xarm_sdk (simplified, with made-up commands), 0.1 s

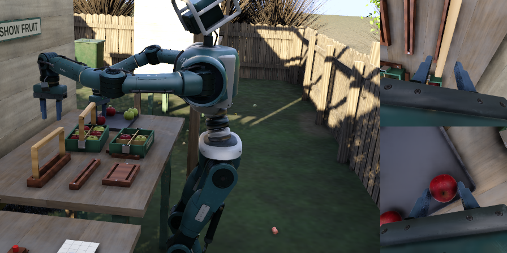R 548 -381 50, -1 0 -100, 47 88 0, 54. L 605 173 216, 0 0 -100, 99 -11 0, 46. Base. Camera 90 1670 685, 0 -95 -31, -100 -1 5
right.set_servo_cartesian([547.8, -381.1, 50.4, -179.7, -0.3, 151.7])
right.set_gripper_position(420)
left.set_servo_cartesian([605.4, 172.8, 215.8, 179.9, -0.3, 83.8])
left.set_gripper_position(355)
base.move(0.0, 0.0, 0.0)

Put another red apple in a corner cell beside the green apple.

right.set_servo_cartesian([542.9, -377.1, 77.4, -179.8, -0.2, 151.6])
right.set_gripper_position(398)
left.set_servo_cartesian([605.1, 173.2, 216.3, 179.9, -0.3, 83.8])
